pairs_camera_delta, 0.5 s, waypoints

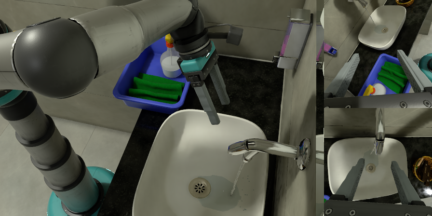R 121 1 652, 41 78 48, -44 62 -65, 56. L -117 -346 887, 45 89 1, -89 45 10, 80. Camera 886, -8 -62 -78

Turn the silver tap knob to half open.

done
